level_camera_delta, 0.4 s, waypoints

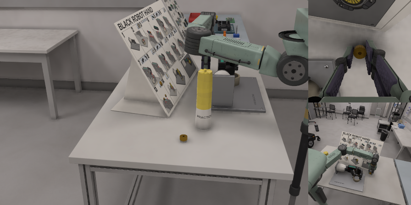R 245 581 1627, 0 100 0, 16 0 99, 24. Base. Camera 609, -1 43 90, 100 2 0

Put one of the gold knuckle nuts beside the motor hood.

R519376434500463500476 B500500500
